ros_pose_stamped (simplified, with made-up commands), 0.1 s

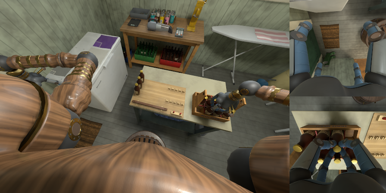R 475 -479 169, 2 -1 -100, 76 66 1, 19, tips 0 -19 178, 17 0 177, -1 20 179, -22 0 178. L 334 811 236, -1 0 -100, 61 -80 0, 195, tips 0 110 179, 110 0 179, 0 -110 179, -110 0 179. Base. Camera 98 13 883, 45 9 -89, 19 -98 0
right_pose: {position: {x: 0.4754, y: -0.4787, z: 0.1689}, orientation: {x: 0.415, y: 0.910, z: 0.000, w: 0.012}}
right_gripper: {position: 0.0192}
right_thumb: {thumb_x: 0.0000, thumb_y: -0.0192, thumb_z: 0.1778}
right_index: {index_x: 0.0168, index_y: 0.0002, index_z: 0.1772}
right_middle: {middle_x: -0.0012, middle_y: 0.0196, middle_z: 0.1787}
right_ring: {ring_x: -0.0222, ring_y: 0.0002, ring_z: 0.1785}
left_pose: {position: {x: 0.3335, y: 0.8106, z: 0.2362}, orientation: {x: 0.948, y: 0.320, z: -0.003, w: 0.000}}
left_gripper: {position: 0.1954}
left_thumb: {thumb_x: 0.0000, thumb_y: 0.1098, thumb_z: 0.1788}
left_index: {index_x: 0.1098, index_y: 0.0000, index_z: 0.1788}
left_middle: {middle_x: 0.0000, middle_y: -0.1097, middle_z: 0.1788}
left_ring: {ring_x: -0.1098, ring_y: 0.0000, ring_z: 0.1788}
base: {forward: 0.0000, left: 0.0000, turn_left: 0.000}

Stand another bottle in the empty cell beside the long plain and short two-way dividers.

right_pose: {position: {x: 0.4753, y: -0.4784, z: 0.1665}, orientation: {x: 0.415, y: 0.910, z: 0.000, w: 0.010}}
right_gripper: {position: 0.0194}
right_thumb: {thumb_x: 0.0000, thumb_y: -0.0205, thumb_z: 0.1779}
right_index: {index_x: 0.0179, index_y: 0.0001, index_z: 0.1773}
right_middle: {middle_x: -0.0011, middle_y: 0.0206, middle_z: 0.1787}
right_ring: {ring_x: -0.0234, ring_y: 0.0002, ring_z: 0.1785}
left_pose: {position: {x: 0.3335, y: 0.8105, z: 0.2365}, orientation: {x: 0.948, y: 0.320, z: -0.003, w: 0.000}}
base: {forward: 0.0002, left: -0.0002, turn_left: 0.000}
